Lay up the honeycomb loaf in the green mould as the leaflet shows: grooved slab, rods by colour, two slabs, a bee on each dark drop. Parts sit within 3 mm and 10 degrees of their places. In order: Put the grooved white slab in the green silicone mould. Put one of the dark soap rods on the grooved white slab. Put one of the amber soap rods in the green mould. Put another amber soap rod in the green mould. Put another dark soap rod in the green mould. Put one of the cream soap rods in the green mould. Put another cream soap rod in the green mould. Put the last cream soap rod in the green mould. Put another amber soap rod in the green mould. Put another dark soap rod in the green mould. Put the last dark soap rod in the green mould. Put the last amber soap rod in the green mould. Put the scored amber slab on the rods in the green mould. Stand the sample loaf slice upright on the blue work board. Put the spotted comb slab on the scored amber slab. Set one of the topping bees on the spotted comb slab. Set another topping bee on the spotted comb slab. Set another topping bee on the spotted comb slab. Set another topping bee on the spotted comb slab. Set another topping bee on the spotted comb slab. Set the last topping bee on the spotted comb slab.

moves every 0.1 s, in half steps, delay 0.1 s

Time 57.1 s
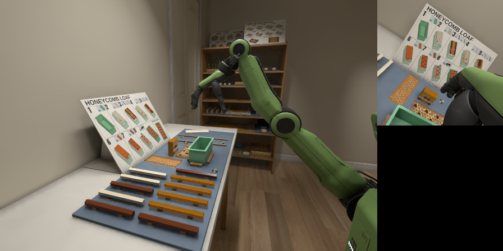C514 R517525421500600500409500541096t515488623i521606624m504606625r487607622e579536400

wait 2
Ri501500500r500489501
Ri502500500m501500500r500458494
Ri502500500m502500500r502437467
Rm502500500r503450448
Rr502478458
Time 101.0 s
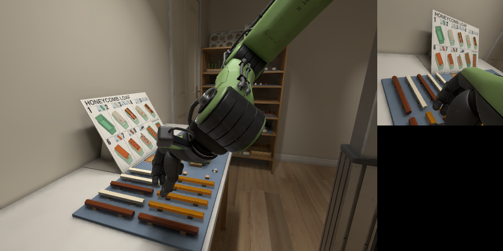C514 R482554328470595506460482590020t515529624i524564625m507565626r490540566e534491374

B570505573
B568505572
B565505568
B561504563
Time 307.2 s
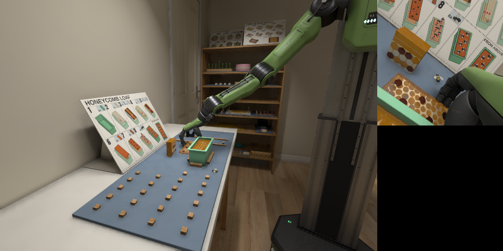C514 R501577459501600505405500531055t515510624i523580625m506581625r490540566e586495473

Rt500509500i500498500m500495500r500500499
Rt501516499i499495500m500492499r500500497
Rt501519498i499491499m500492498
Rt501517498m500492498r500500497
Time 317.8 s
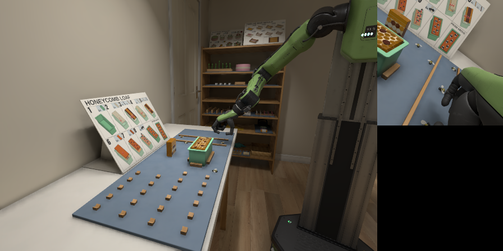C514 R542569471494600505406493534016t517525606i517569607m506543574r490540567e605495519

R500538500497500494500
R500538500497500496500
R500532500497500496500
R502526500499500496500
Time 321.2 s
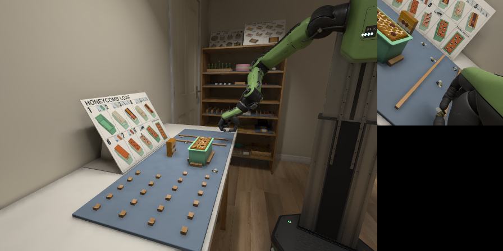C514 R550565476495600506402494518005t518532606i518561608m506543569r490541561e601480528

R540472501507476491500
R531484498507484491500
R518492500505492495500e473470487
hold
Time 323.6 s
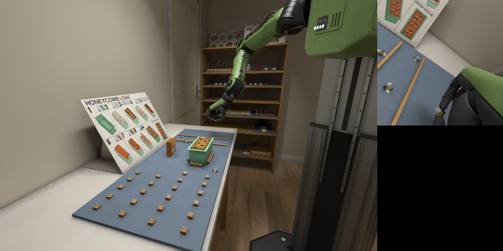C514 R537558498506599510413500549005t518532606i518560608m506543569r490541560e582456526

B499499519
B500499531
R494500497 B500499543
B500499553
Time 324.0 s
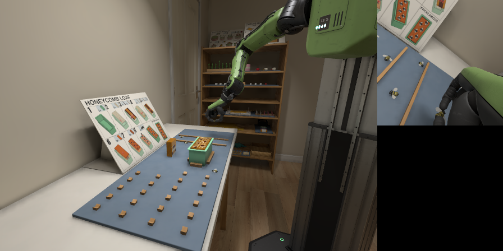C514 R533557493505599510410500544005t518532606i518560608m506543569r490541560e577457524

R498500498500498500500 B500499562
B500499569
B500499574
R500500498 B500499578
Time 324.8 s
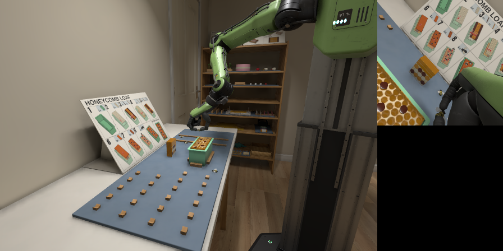C514 R508558446501599511400500504005t518532606i518560608m506543569r490541560e537457493

B500499563
B500499554
B500499544
B501499532
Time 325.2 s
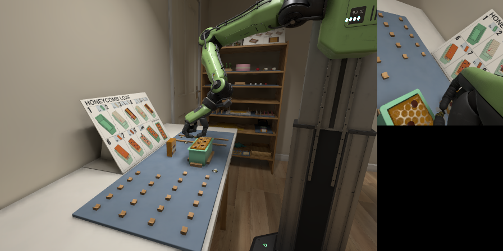C514 R504558422498599511401500485005t518532606i518560608m506543569r490541560e524457473

R500500502 B501499521
R500500502
R500500502500502500500
hold
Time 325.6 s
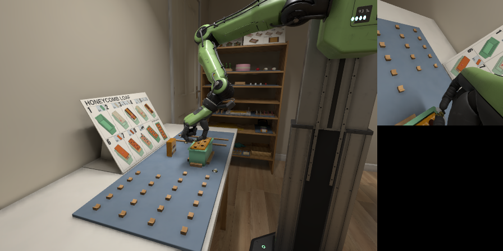C514 R503558413498599511402500478005t518532606i518560608m506543569r490541560e519457465

hold
hold
hold
R500510504498502498500 B500500500
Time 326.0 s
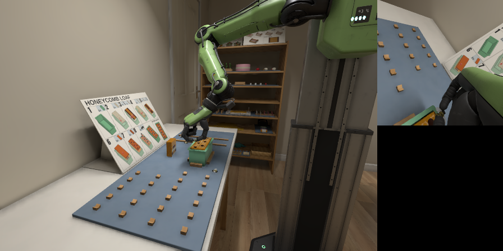C514 R504558414498599511402500479005t518532606i518560608m506543569r490541560e520457465

R501520506497502496500
R501522506
R502518502498500498500
R500514500496500498500
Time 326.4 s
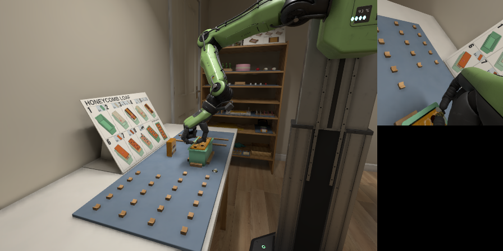C514 R504561415500600510402502480005t518532606i518560608m506543569r490541560e524461469

R500512498
hold
hold
R500500500
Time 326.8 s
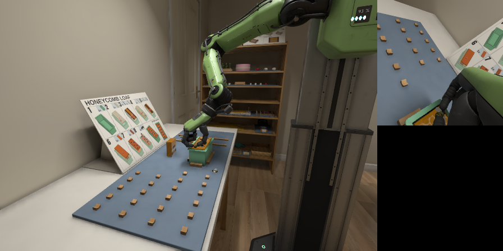C514 R504563415501600508402503480005t518532606i518560608m506543569r490541560e527465472

hold
hold
Rt499501500i500497499
Rt500501500i500499500
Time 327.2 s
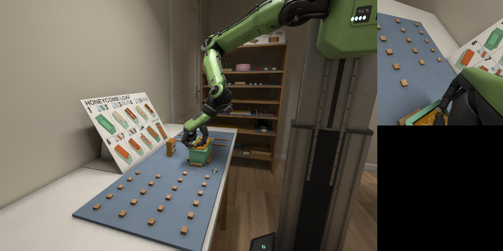C514 R504564415501600508402503480005t518532606i518560608m506543569r490541560e527465472

Rt500499500i500501500
Rt500498500i500502500
Rt500496500i500503499
Rt500498500i500503500m500500501r500500501
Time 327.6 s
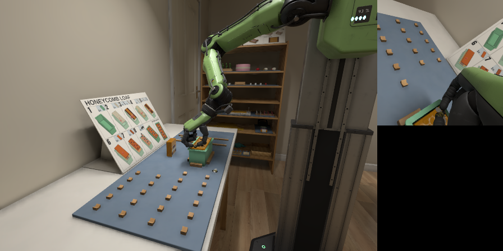C514 R504563415501600508402503480006t518531606i518561608m506543569r490541560e527465472

Rm500500503r500499503
Rm500500504r500499504
Ri499501500m500500504r500499504
hold
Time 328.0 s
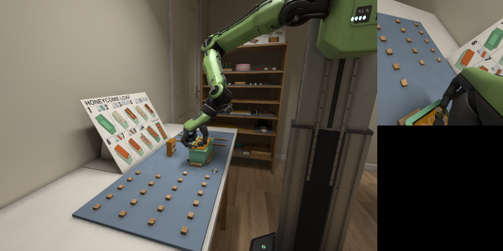C514 R504564415501600508402503480009t518529606i518564608m506543571r490540563e527465472

Rr500500502
hold
hold
R500494500e496492498
R500482500e496478498
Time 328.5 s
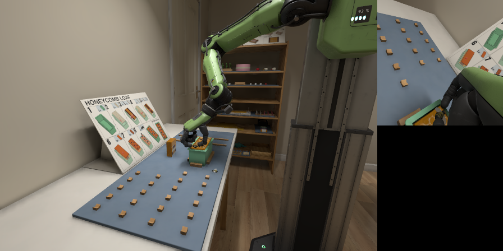C514 R504563415501600508402503480010t518529606i517565608m506543574r490540566e527465472

R500466500e494462497
R500452500e487444492
R500446500e480432485
R502452500e489446493
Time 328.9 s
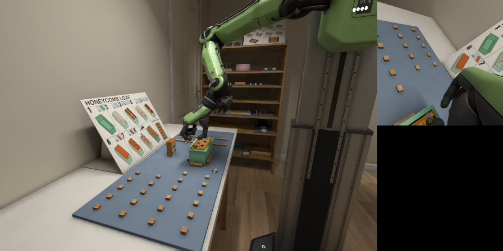C514 R504555415501600508402503480010t518529606i517565608m506543574r490540566e525457470

R502460500e504462502
R500472500e526488517
Re526502515
hold
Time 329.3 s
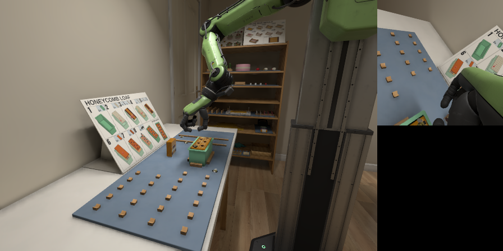C514 R504548415501600508402503480010t518529606i517565608m506543574r490540566e526449470

hold
hold
hold
R494506519502504500500t499495500i499505500
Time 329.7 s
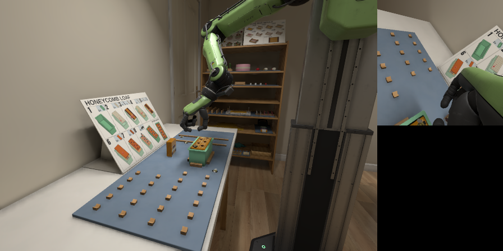C514 R504548415501600508402503480010t518529606i517565608m506543574r490540566e527450471

R485514542504510500500t499492501i499507500
R476522562506514501500
R470526577510516503500t500497500
R467526589510518503500
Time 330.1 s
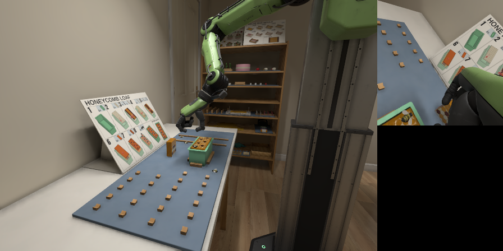C514 R500552424501599512401503487021t517522607i517571608m506543574r490540566e527448472

R468526595508520503500
R472526597506520503500
R475528600506520503500
R479528602502520500500
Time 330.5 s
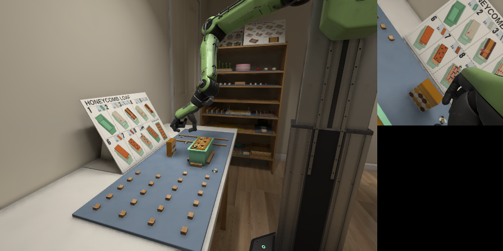C514 R493557445502599517400501502021t517522607i517572608m506543574r490540566e528447473

R483528603500520500500
R485526603500520500500
R487524601498522502500
R491522604496522501500
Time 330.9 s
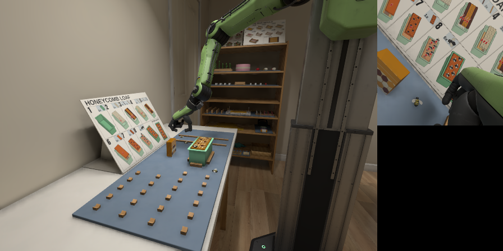C514 R489564467504599516401501517021t517522607i517572608m506543574r490540566e533449477

R495520602496520501500
R498518598496518501500
R499514591496518501500
R501510573498514502500
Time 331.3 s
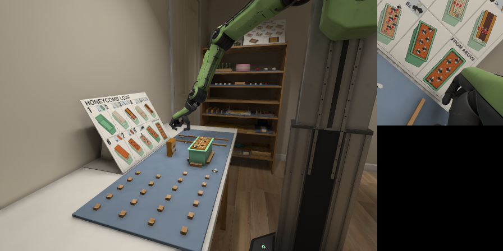C514 R487568488505599512405502531021t517522607i517572608m506543574r490540566e540453481

R502506551498510502500
R503502527
R501500508
hold
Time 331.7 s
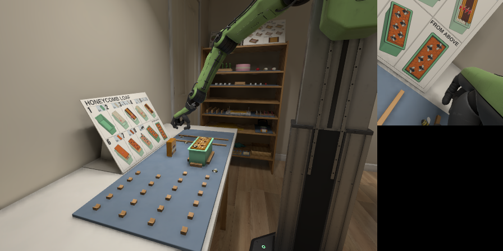C514 R488569498505599510407501537021t517522607i517572608m506543574r490540566e543457482

hold
R500516502502502502500
R501532504
R504540502500502502500
R502538500
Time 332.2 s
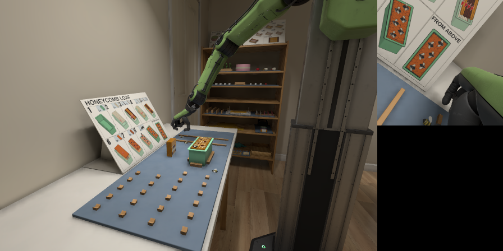C514 R488572498504599510407500538021t517522607i517572608m506543574r490540566e546461481

R500532498
R500524498
R500518500
R500512500
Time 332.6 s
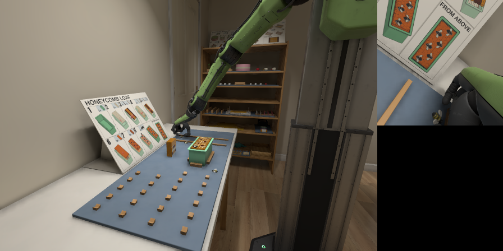C514 R488580498504599510408500538021t517522607i517572608m506543574r490540566e549472477

R500508500
hold
R500500500500502500500
hold
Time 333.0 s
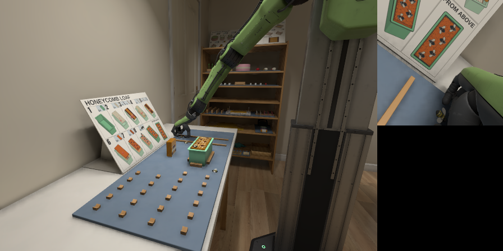C514 R488581498504599510408500538021t517522607i517572608m506543574r490540566e549473476

hold
Rt500505500i500496500
Rt500510500i501492500
Rt500503499i500497499r500500499
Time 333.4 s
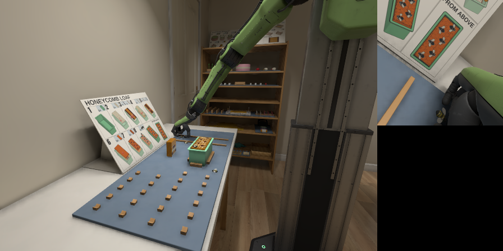C514 R488581498504599510408500539017t517524607i517570608m506543574r490540566e549473476

Rt500503498i500497498m500500497r500500497
Rt501504498i501496498
Rm500500497r500500497
Rt500501501i500497502m500500503r500500502
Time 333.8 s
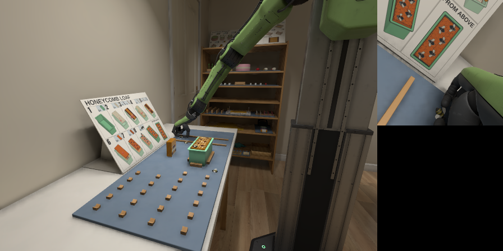C514 R488581498504599510408500539008t517531605i518564606m506543571r490540563e549473476

Rt500497501i500501501
Rt500500501i500499500m500500502r500500502
Rt501505498i501496498m500500497r500501498
Ri501494498r500500497
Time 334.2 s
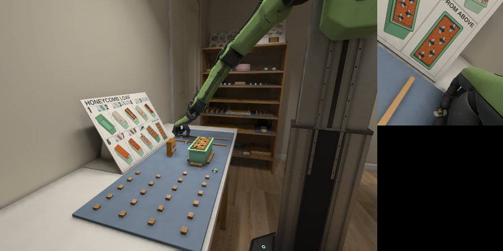C514 R488581498504599510408500539007t518531606i518563607m506543574r490540565e549473476

Rt500501500i500500501m500500502r500500501
Rt499498501i499502501
Rt499495501i499505501m500500502r500500503
Rt499493501i499507501m500501501
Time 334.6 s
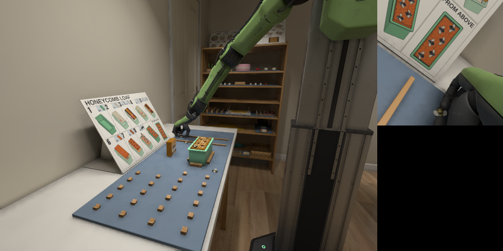C514 R488581498504599510408500539006t518531606i518563607m506543574r490540565e549473476

hold
Rt500497500
hold
hold
hold
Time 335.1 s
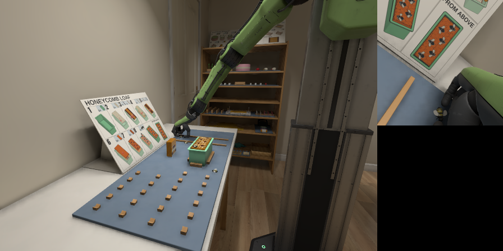C514 R488581498504599510408500539016t517525606i517569608m506544575r490540566e549473476

R498500498500500500500
R496500498
R496500498
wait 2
Rt500505500i500495500
hold
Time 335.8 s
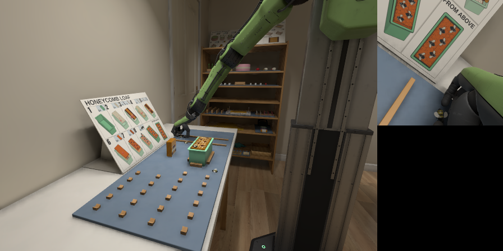C514 R487581498503599510408499539016t517525606i517569608m506544575r490540566e549473476

Ri500495500
Rt500502500i500495500
Ri500495500
Rt500502500i500495500
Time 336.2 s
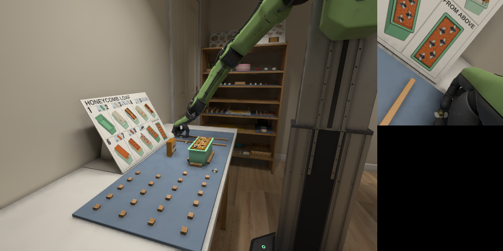C514 R487581498503599510408499539008t517530607i518563608m506544575r490540566e549473476

Rt501503500i501495500
Rt500499499i500499499
Rt500501498i500498498m500500498r500500498
Rm500500497r500500497
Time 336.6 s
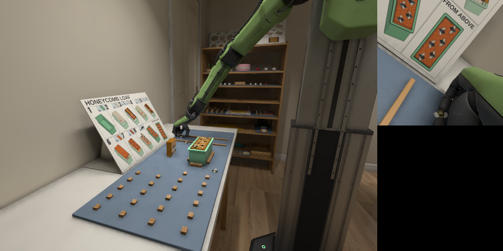C514 R487581498503599510408499539006t517531607i518560609m506544575r490540566e549473476

Rt500503499i500498499m500500497
Rm500500497r500500497
Rm500500497
Rm500500497r500501498
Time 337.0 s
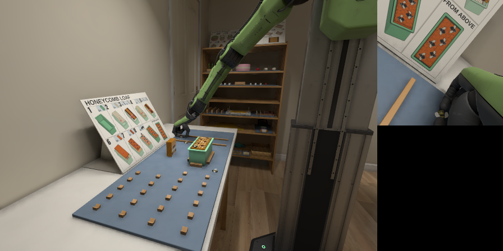C514 R488581498503599510408499539006t517531606i518560608m507544571r490540563e549473476

hold
R498490500
R498474502
R494464487500500500500
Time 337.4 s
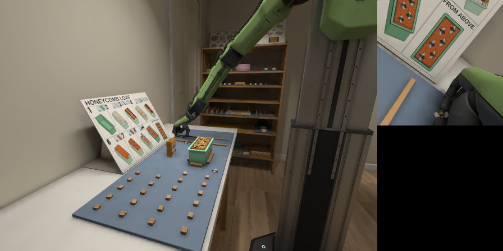C514 R487580498503599510408499539005t517532606i518560608m507544568r490541561e549472476

R485460460500500502500
R480458431501500506500
R481458413505502509500
R490460402505504511500
